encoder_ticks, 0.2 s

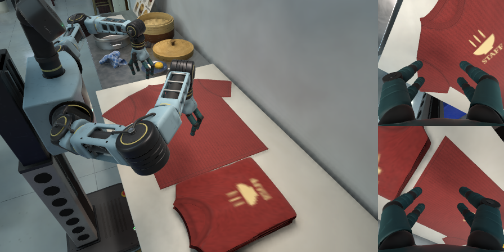R joints 123 56 -109 115 -70 90 109, 415 -208 990, 0 0 -100, -61 79 0, 68, tips 19 -43 131, 19 41 131, -19 41 131, -19 -41 131. L joints 113 73 -104 123 -80 93 -4, 393 281 947, 0 0 -100, 61 -80 0, 68, tips 19 42 131, 19 -42 131, -19 -42 131, -19 42 131. Torso joints 621. Base. Camera 173 -820 1595, 29 68 -68, 92 -40 -1
3450,2684,810,3360,1254,3077,3287,68,19,-43,131,19,41,131,-19,41,131,-19,-41,131,3338,2884,866,3442,1139,3111,2002,68,19,42,131,19,-42,131,-19,-42,131,-19,42,131,621,0,0,2048

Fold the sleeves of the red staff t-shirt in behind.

3416,2744,792,3421,1200,3052,3165,69,19,-43,131,19,43,131,-19,43,131,-19,-43,131,3311,2923,845,3459,1095,3089,2103,69,19,43,131,19,-43,132,-19,-43,132,-19,43,132,621,0,0,2048
